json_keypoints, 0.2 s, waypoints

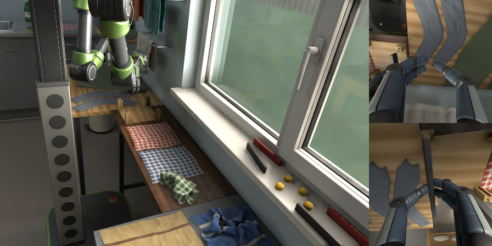R 333 330 129, 0 0 -100, -1 -100 0, 3, tips 0 -9 144, 12 11 146, -12 11 146. L 217 470 243, 0 0 -100, 0 100 0, 16, tips 0 18 146, 12 -15 146, -12 -15 146. Base. Camera -142 -1237 822, 42 77 -48, 90 -42 10
{"right": {"points": [332.7, 330.0, 249.1, 332.8, 341.9, 129.2, 332.5, 318.5, 129.1], "thumb": [0.0, -9.4, 143.9], "index": [11.5, 11.0, 145.7], "middle": [-11.5, 11.1, 145.7]}, "left": {"points": [217.2, 470.2, 362.5, 217.2, 488.1, 242.5, 217.1, 452.2, 242.6], "thumb": [0.0, 17.5, 145.7], "index": [11.5, -15.5, 146.5], "middle": [-11.5, -15.5, 146.5]}, "base": [0.0, 0.0, 0.000]}

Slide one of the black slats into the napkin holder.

{"right": {"points": [334.2, 332.3, 241.3, 334.6, 339.1, 121.1, 334.4, 319.1, 121.6], "thumb": [0.0, 16.7, 128.8], "index": [11.5, -12.9, 132.8], "middle": [-11.5, -12.8, 132.8]}, "left": {"points": [217.3, 470.1, 362.4, 217.3, 488.1, 242.5, 217.2, 452.4, 242.4], "thumb": [0.0, 17.0, 145.0], "index": [11.5, -15.6, 146.5], "middle": [-11.5, -15.6, 146.5]}, "base": [-0.1, 0.0, 0.000]}
